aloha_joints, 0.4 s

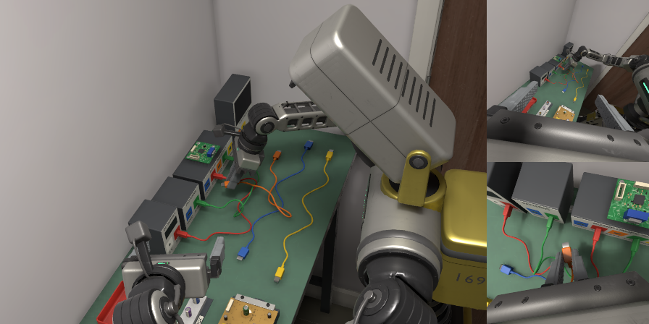R joints 22 58 -26 112 58 -76 11, 458 -299 78, 39 16 -91, 37 -93 0, 16. L joints 47 56 -6 114 -58 85 -21, 379 186 400, 15 -89 -43, -98 -20 8, 110. Torso joints 466. Base. Camera 102 704 1071, 23 -72 -66, -97 -26 -6
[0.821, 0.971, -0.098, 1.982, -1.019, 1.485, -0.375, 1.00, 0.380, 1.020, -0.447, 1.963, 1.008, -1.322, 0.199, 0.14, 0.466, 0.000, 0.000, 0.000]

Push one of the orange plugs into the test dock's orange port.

[0.822, 0.971, -0.099, 1.981, -1.020, 1.485, -0.375, 1.00, 0.307, 1.084, -0.362, 1.885, 0.954, -1.287, 0.401, 0.00, 0.466, 0.000, 0.000, 0.000]
